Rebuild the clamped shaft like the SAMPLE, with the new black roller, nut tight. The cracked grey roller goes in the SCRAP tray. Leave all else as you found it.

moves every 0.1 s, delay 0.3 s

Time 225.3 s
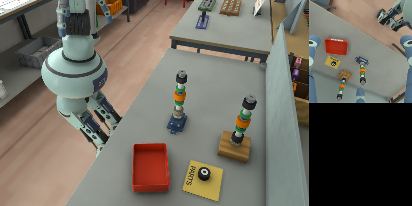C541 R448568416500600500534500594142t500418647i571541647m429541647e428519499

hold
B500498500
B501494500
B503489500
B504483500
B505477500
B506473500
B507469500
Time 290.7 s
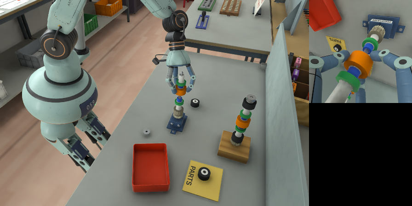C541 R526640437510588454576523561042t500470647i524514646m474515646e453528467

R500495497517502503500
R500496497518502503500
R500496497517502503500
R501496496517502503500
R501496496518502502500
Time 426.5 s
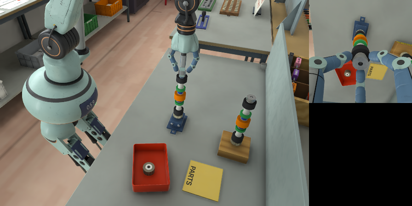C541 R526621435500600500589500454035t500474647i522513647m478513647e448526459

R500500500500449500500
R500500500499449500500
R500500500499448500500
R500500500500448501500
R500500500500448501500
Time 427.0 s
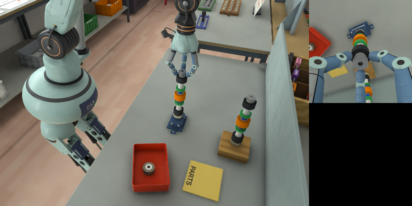C541 R526621435500600500587500548035t500474647i522513647m478513647e448526459

R500500500500448500500
R500499500500448499500
R500499500499449500500
R500500500499449500500
R500501500500447500500
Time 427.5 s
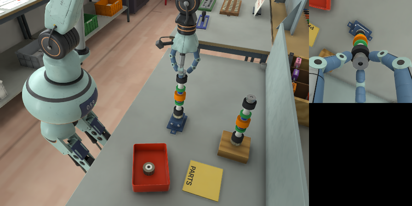C541 R526621435500600500507500600035t500474647i522513647m478513647e448527459

R500500500500448500500
R500500500500452500500t500505500i495497500m505497500
R500500500500468500500
R500500500500486500500t500505500m505497500
Rt500505500i495497500m505497500
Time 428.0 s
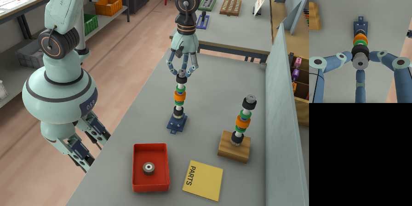C541 R526621435500600500421500562035t500474647i522513647m478513647e448527459

Rt500503499i496497498m504498498
Rt500507497i491494495m510495495
Rt500510495i486491492m515492492
R500500500500503500500t500511495m515492492
R500499500500521500500
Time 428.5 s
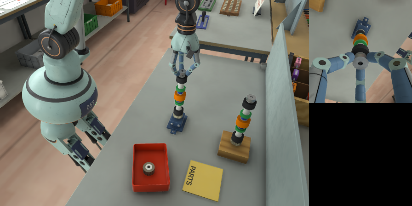C541 R526620435500600500410500544026t500479647i518511647m482510647e448527459

R500499500500541500500m514492493
R500500500500550500500i486493493m513491493
R500500500500551500500
R500499500500551500500
R500499500500553500500
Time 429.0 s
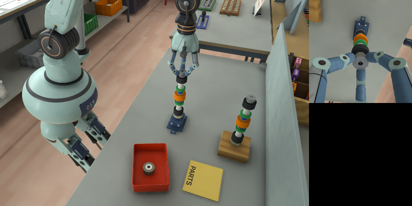C541 R526621435500600500436500577023t500480646i518509647m484510646e448527459

R500500500500553500500
R499500500500552500500
R499499500501552500500
R500499500501552500500
R500500500500551500500
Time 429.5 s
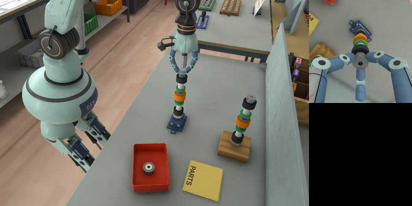C541 R526621435500600500529500596023t500480646i518509647m483510646e448527459

R500500500500551500500i485494493m512491493
R500499500500552500500
R500499500500553500500
R500500500500552500500
R500500500500551499500
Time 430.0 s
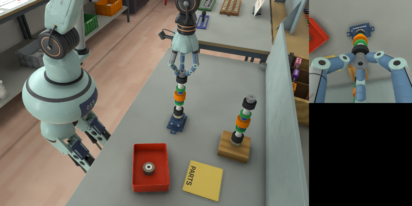C541 R526621435500600500596500528023t500480646i517510646m483510646e449527459

R500499500500552499500
R500499500501552500500
R500500500501552500500
R500500500500551500500
R500499500500552500500
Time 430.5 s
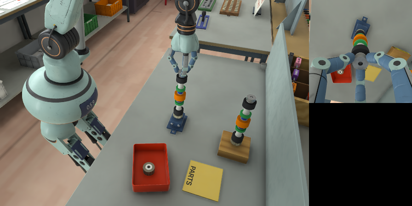C541 R526621435500600500576500435023t500480646i517510646m483510647e449527459

R500500500500552500500
R500500500500551500500
R500499500500551500500
R500500500500552499500
R500500500500552499500
